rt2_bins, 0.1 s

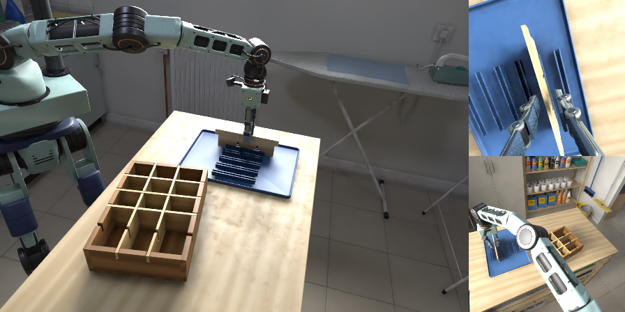R 442 555 78, 1 0 -100, -56 83 0, 28. Base. Camera 1133 -161 699, -59 56 -59, 65 76 7

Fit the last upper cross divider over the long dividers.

0 127 127 128 128 128 128 203 128 128 128
